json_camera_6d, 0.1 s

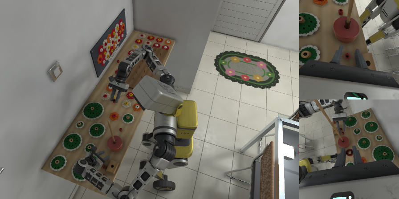R -216 4 1204, -32 92 21, -91 -36 22, 22. L -278 349 1239, 42 -5 91, 78 53 -33, 37. Base. Camera 1288, 3 -57 -82
{"right": {"position": [-0.216, 0.004, 1.204], "rotation": [-0.275, 0.121, -0.954, -0.906, -0.364, 0.215], "gripper": 0.022}, "left": {"position": [-0.278, 0.349, 1.239], "rotation": [0.462, -0.848, -0.261, 0.781, 0.528, -0.333], "gripper": 0.037}, "base": [0.000, 0.000, 0.000]}

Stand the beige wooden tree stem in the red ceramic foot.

{"right": {"position": [-0.215, 0.027, 1.150], "rotation": [-0.225, 0.140, -0.964, -0.936, -0.305, 0.174], "gripper": 0.019}, "left": {"position": [-0.284, 0.358, 1.235], "rotation": [0.512, -0.812, -0.281, 0.722, 0.584, -0.371], "gripper": 0.037}, "base": [0.000, 0.000, 0.000]}
